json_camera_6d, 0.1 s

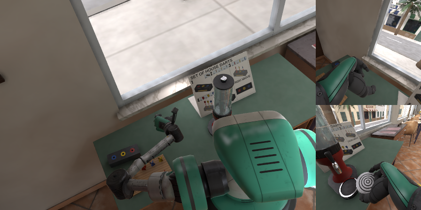R 484 212 1564, -35 11 93, 69 -64 34, 48, tips 15 6 125, 15 93 126, 6 45 63, -10 43 56, -22 41 51. L 42 60 1467, 30 -22 93, 95 12 -28, 31, tips 15 -15 124, 15 -78 125, 6 -44 74, -10 -40 66, -21 -39 59. Base. Camera 2325, -15 -60 -79
{"right": {"position": [0.484, 0.212, 1.564], "rotation": [-0.632, -0.762, -0.145, 0.693, -0.638, 0.336], "gripper": 0.048, "thumb": [0.015, 0.006, 0.125], "index": [0.015, 0.093, 0.126], "middle": [0.006, 0.045, 0.063], "ring": [-0.010, 0.043, 0.056], "little": [-0.022, 0.041, 0.051]}, "left": {"position": [0.042, 0.060, 1.467], "rotation": [0.051, -0.967, -0.250, 0.954, 0.122, -0.275], "gripper": 0.031, "thumb": [0.015, -0.015, 0.124], "index": [0.015, -0.078, 0.125], "middle": [0.006, -0.044, 0.074], "ring": [-0.010, -0.040, 0.066], "little": [-0.021, -0.039, 0.059]}, "base": [0.000, 0.000, 0.000]}

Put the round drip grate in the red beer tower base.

{"right": {"position": [0.486, 0.211, 1.565], "rotation": [-0.630, -0.763, -0.144, 0.693, -0.637, 0.339], "gripper": 0.033, "thumb": [0.016, 0.027, 0.123], "index": [0.016, 0.074, 0.127], "middle": [0.006, 0.045, 0.063], "ring": [-0.010, 0.043, 0.056], "little": [-0.021, 0.041, 0.051]}, "left": {"position": [0.044, 0.058, 1.468], "rotation": [0.053, -0.967, -0.248, 0.954, 0.122, -0.274], "gripper": 0.031, "thumb": [0.015, -0.015, 0.125], "index": [0.015, -0.078, 0.126], "middle": [0.006, -0.044, 0.074], "ring": [-0.010, -0.040, 0.065], "little": [-0.021, -0.039, 0.060]}, "base": [0.000, 0.000, 0.000]}
